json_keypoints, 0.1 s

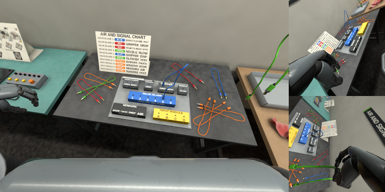R 454 -505 503, 25 -24 -94, 70 71 0, 0, tips 18 36 107, 25 53 108, 6 45 64, -14 43 56. L 332 469 307, 0 1 -100, -76 65 1, 25, tips 17 -26 123, 25 -67 125, 6 -67 124, -14 -68 121. Base. Head 0 57. Camera 118 -1 715, 54 0 -84, 0 -100 0
{"right": {"points": [423.7, -475.9, 615.0, 447.0, -512.3, 502.6, 461.1, -498.1, 502.7], "thumb": [17.5, 36.2, 107.1], "index": [24.5, 53.2, 108.5], "middle": [5.6, 45.1, 63.5], "ring": [-13.6, 43.1, 56.2]}, "left": {"points": [332.5, 467.9, 427.1, 315.0, 483.0, 307.2, 349.0, 454.2, 306.9], "thumb": [16.5, -26.1, 123.5], "index": [25.4, -67.2, 124.8], "middle": [5.6, -67.2, 124.3], "ring": [-14.5, -67.9, 121.0]}, "base": [0.0, 0.0, 0.000], "head": [-0.001, 0.999]}

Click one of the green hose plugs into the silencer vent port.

{"right": {"points": [425.5, -475.1, 614.9, 448.6, -511.7, 502.5, 462.7, -497.5, 502.6], "thumb": [18.3, 42.2, 104.4], "index": [24.5, 47.4, 105.0], "middle": [5.6, 45.1, 63.4], "ring": [-13.4, 42.6, 56.4]}, "left": {"points": [334.0, 468.4, 426.4, 316.2, 483.6, 306.6, 350.4, 454.6, 306.3], "thumb": [15.7, -25.7, 123.4], "index": [25.1, -67.2, 124.8], "ring": [-14.8, -67.1, 121.0]}, "base": [-34.3, 0.5, -0.034]}
